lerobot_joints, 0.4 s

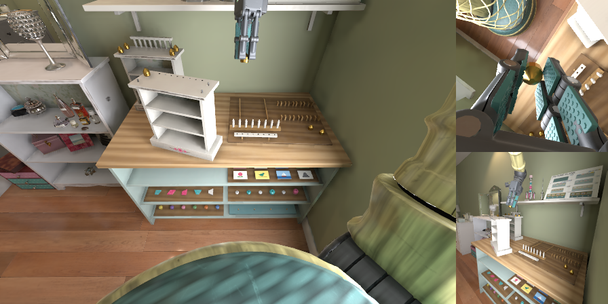R joints 165 22 6 97 -12 -87 -73, 625 -318 427, -30 18 -94, 93 -15 -33, 21. Torso joints 516. Base. Camera 123 -35 614, 63 -28 -73, -42 -91 0
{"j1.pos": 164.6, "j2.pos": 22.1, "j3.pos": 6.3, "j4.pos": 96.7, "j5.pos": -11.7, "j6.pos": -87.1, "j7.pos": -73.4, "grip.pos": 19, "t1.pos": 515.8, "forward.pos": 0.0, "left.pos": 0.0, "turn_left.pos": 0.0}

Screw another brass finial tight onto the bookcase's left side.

{"j1.pos": 158.1, "j2.pos": 21.3, "j3.pos": 18.4, "j4.pos": 92.8, "j5.pos": -13.9, "j6.pos": -84.7, "j7.pos": -86.7, "grip.pos": 15, "t1.pos": 515.8, "forward.pos": 0.0, "left.pos": 0.0, "turn_left.pos": 0.0}
